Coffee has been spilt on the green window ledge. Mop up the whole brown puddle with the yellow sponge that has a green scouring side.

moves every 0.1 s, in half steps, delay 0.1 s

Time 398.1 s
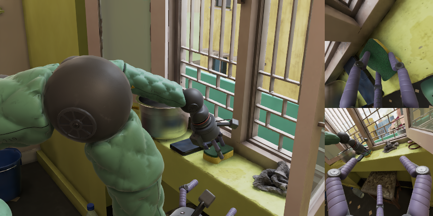C521 R527625425551507586586487450102e479537352 L547649537541585533530522407050e442569491

L496498500500500500540
L496498500500500500540
L497498499500500500540
L497498499500500500540
L497496499500500500530
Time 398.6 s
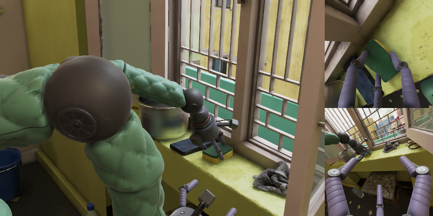C521 R527625425551507586586487450102e479537352 L547649537541585533530522407067e442570491

hold
hold
hold
L496496500
L495490498
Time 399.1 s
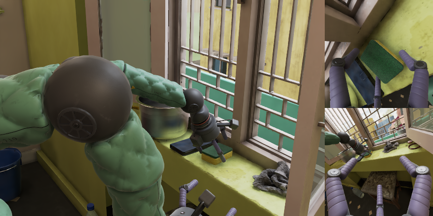C521 R527625425551507586586487450102e479537352 L547649537541585533530522407097e443570491

L494476497
L489454492
L484434488
L473418481500500500503
L461408471
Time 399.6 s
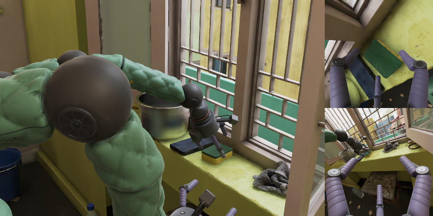C521 R527625425551507586586487450102e479537352 L546643536541585533530522407097e441564491

L446406461498500501505
L433412450
L427424447
L427434447
L434444452
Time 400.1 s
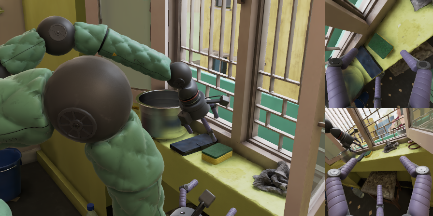C521 R527625425551507586586487450102e479537352 L536625528541585533530522407102e430541490

L446454461
L461468471
L478482485
hold
hold
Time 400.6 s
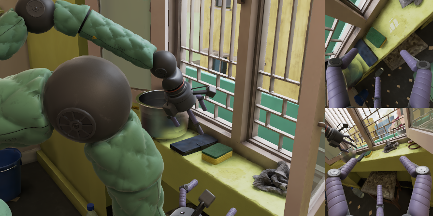C521 R527625425551507586586487450102e479537352 L525617520541585533530521407102e421529488

hold
hold
hold
hold
hold
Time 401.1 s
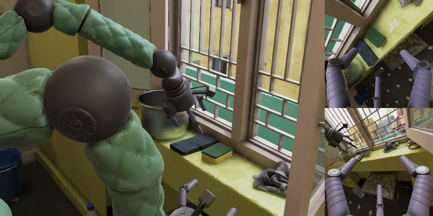C521 R527625425551507586586487450102e479537352 L525617520540585533530521407102e421529488

hold
hold
hold
hold
hold
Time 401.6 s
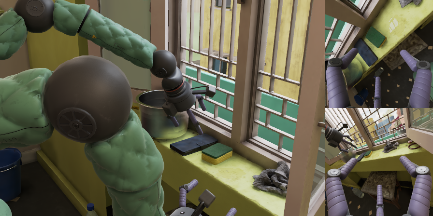C521 R527625425551507586586487450102e479537352 L525617520540585533530521407102e421529488

hold
hold
hold
hold
hold
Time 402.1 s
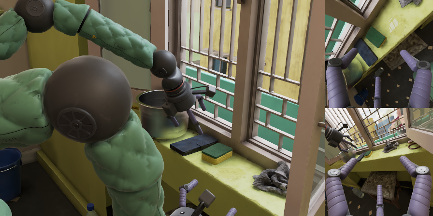C521 R527625425551507586586487450102e479537352 L525617520540585533530521407102e421529488

done
